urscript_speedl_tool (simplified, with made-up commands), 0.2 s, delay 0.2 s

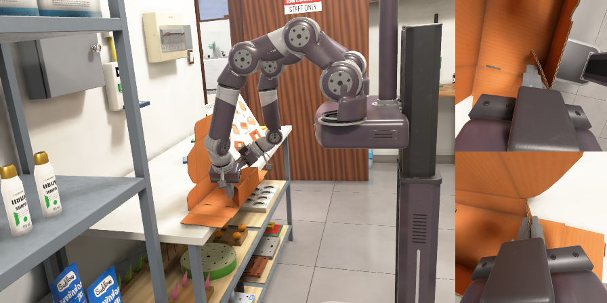R -37 513 1567, -82 57 -3, -4 0 100, 6. L -36 510 1318, 10 90 42, 97 1 -26, 0. Base. Camera 1339, -2 27 96, 100 9 0

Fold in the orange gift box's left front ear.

right: speedl(in_tool([0.000, 0.000, 0.000, 0.00, 0.00, 0.00]), a=5)
right: rq_move(255)
left: speedl(in_tool([0.030, 0.003, -0.020, 0.00, 0.00, 0.00]), a=5)
left: rq_move(255)
set_base([0.000, 0.000, 0.00])
